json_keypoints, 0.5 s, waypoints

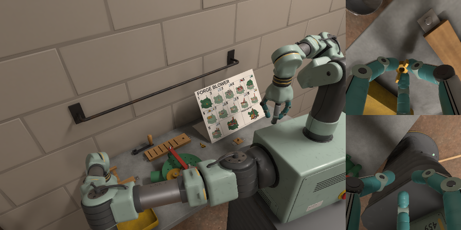R 264 -79 320, 0 0 -100, -93 -37 0, 29, tips 0 -23 146, 20 11 146, -20 11 146. L 360 610 27, 0 0 -100, 100 3 0, 13, tips 0 12 147, 13 -8 147, -13 -7 147. Base. Camera -287 461 876, 78 -20 -59, -31 -94 -10
{"right": {"points": [263.3, -79.6, 439.6, 286.4, -70.3, 319.7, 240.6, -88.6, 319.6], "thumb": [0.0, -22.6, 146.2], "index": [19.6, 10.9, 146.2], "middle": [-20.0, 11.1, 146.1]}, "left": {"points": [360.4, 610.1, 147.3, 376.4, 610.7, 27.2, 343.8, 609.8, 27.3], "thumb": [0.0, 12.0, 146.7], "index": [13.5, -8.2, 147.0], "middle": [-13.2, -7.2, 146.8]}, "base": [0.0, 0.0, 0.000]}

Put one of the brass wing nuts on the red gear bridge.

{"right": {"points": [264.7, -79.1, 439.5, 286.4, -70.4, 319.3, 240.9, -88.7, 319.7], "thumb": [0.0, -22.7, 146.2], "index": [19.9, 10.6, 146.2], "middle": [-20.1, 11.2, 146.1]}, "left": {"points": [360.4, 609.8, 155.2, 370.1, 610.6, 35.2, 350.1, 609.9, 35.3], "thumb": [0.0, 4.6, 143.1], "index": [3.8, -2.7, 142.3], "middle": [-3.3, -2.0, 141.8]}, "base": [0.1, -0.9, 0.000]}
